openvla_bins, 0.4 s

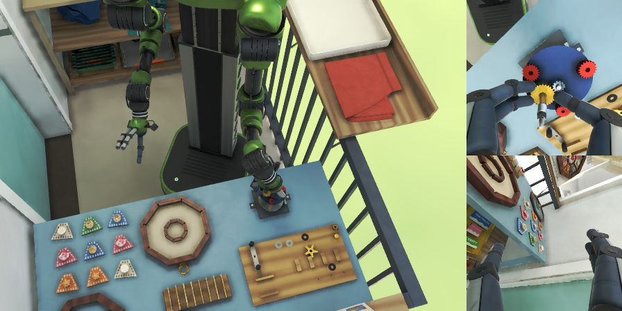R -392 -9 1694, -21 93 -31, -26 -36 -90, 126, tips 0 -75 146, 12 74 147, -12 74 147. L 129 145 1695, -4 43 90, 89 43 -17, 25, tips 0 21 129, 12 -20 131, -12 -21 130. Base. Camera 1674, 3 -45 -89

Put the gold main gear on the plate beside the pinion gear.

128 128 128 128 128 128 255 128 128 128 128 128 128 128 128 128 127 128 128 128 128 128 54 128 134 130 128 123 130 128 124 129 128 128 128
